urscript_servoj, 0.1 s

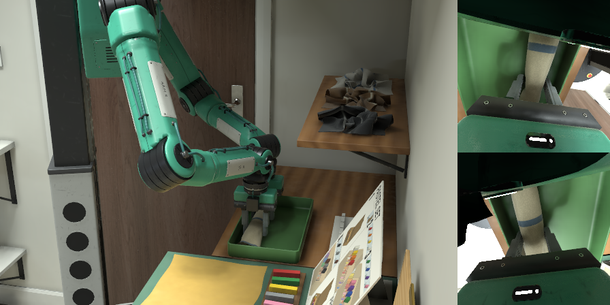R joints 11 42 -53 103 33 -76 -19, 382 -248 827, 0 -1 -100, 93 -37 0, 44. L joints 28 -7 -70 65 24 -83 -46, 421 -150 824, -1 1 -100, -93 36 1, 44. Torso joints 881. Base. Camera 113 -1744 1629, 12 93 -35, 99 -13 -1
servoj([0.1839, 0.7337, -0.9295, 1.8034, 0.5821, -1.3348, -0.3301]) # right
rq_move(153) # right
servoj([0.4912, -0.1305, -1.2277, 1.1406, 0.4267, -1.4549, -0.8009]) # left
rq_move(152) # left
set_torso([0.881])
set_base([0.000, 0.000, 0.0000])

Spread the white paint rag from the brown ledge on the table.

servoj([0.4912, -0.1300, -1.2280, 1.1416, 0.4262, -1.4544, -0.8008]) # left
